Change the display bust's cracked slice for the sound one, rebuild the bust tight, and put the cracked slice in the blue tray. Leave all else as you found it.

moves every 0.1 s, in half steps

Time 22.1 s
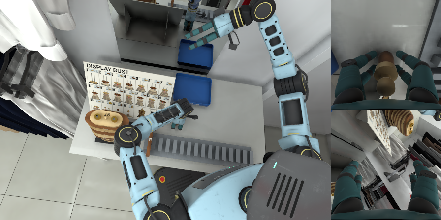C569 R542631368423564496458444429111t519434631i519566631m481566631r481434631e631640329 L542744323500600500487500401045t519532631i519470631m481470631r481530631e485662279

Lt500508500i500489500m500490500r500510500
Lt500502500i500496500m500496500
hold
L499478497
L498442499
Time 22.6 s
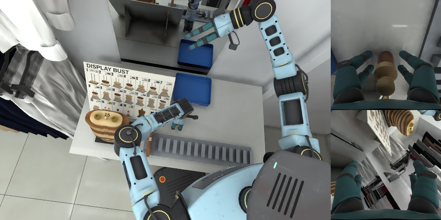C569 R542631368423564496458444429111t519434631i519566631m481566631r481434631e631640329 L542744323500600500487500401057t519536631i519463631m481464631r481536631e485662279

L497404498500502500500
L490380497500508500500
L482368495500514500500e466432499
L472366493500522500500
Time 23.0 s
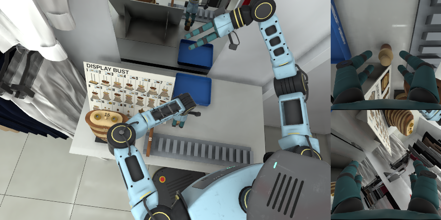C569 R542631368423563496458444429111t519434631i519566631m481566631r481434631e631641329 L541727323500600501484501401056t519536631i519463631m481464631r481536631e480654278

L463366493499526502500
L458366493499530502500
L456366492497532501500
L456366492497532501500
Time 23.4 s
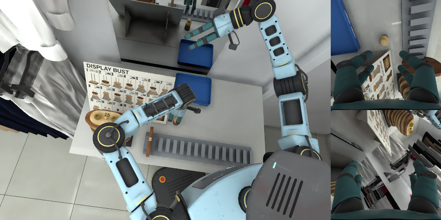C569 R542631368423563496458444429111t519434631i519566631m481566631r481434631e631641329 L535706323500600501469501405056t519536631i519463631m481464631r481536631e473644276

L456366492497534501500e470436476
L452368492499536502500e472440476
L442376489499546502500e467446468
L423392487499558502500
